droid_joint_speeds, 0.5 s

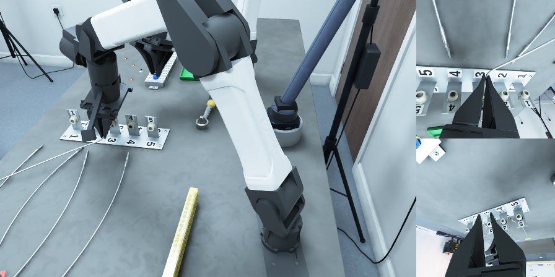R joints 31 -9 117 46 83 -27, 318 -145 107, 30 32 -90, -84 53 -9, 16. L joints 37 29 84 51 84 -63, 427 46 49, 15 -25 -96, 97 -17 20, 4. Camera 196 629 511, -2 -77 -64, -100 2 0

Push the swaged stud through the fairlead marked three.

[0.00, 0.00, 0.00, 0.00, 0.00, 0.00, 0.79, 0.09, 0.03, -0.04, -0.08, -0.06, 0.06, 1.00]
